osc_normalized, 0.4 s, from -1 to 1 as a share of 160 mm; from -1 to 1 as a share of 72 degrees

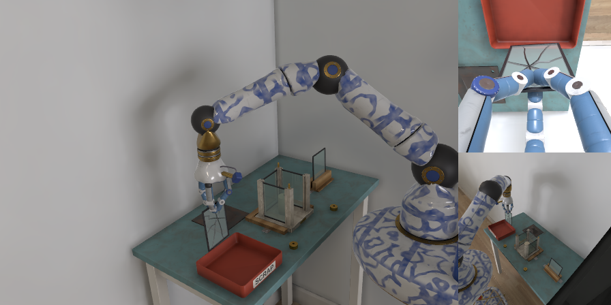R 535 285 176, 0 0 -100, 51 86 0, 0, tips 0 -8 145, 6 2 146, -8 6 147. Base. Camera -167 1001 773, 61 -69 -40, -77 -64 -7

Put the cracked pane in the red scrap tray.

[-0.056, -0.013, -0.241, 0.002, -0.079, -0.019, 0.90, 0.000, 0.000, 0.000, 0.006, 0.007, 0.006, 0.000, -0.006, -0.006, 0.000, 0.000, 0.000]
